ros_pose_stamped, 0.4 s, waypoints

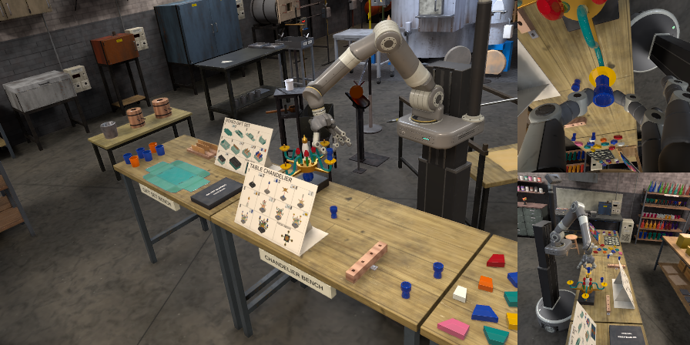R 468 -212 1118, -3 26 -97, -100 8 5, 25, tips 0 -26 175, 30 98 176, 0 23 178, -30 95 176. Base. Camera 1587 1199 1958, -41 -79 -46, -84 52 -14
pose: {position: {x: 0.4678, y: -0.2123, z: 1.1176}, orientation: {x: -0.669, y: 0.732, z: 0.106, w: 0.077}}
gripper: {position: 0.0252}
thumb: {thumb_x: 0.0000, thumb_y: -0.0260, thumb_z: 0.1754}
index: {index_x: 0.0303, index_y: 0.0978, index_z: 0.1755}
middle: {middle_x: 0.0000, middle_y: 0.0225, middle_z: 0.1779}
ring: {ring_x: -0.0303, ring_y: 0.0952, ring_z: 0.1765}
base: {forward: 0.0000, left: 0.0000, turn_left: 0.000}

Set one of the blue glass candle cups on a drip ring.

pose: {position: {x: 0.4710, y: -0.2114, z: 1.1097}, orientation: {x: -0.669, y: 0.732, z: 0.105, w: 0.077}}
gripper: {position: 0.0106}
thumb: {thumb_x: 0.0000, thumb_y: -0.0089, thumb_z: 0.1694}
index: {index_x: 0.0303, index_y: 0.0980, index_z: 0.1754}
middle: {middle_x: 0.0000, middle_y: -0.0064, middle_z: 0.1659}
ring: {ring_x: -0.0303, ring_y: 0.0959, ring_z: 0.1760}
base: {forward: 0.0001, left: 0.0000, turn_left: 0.000}
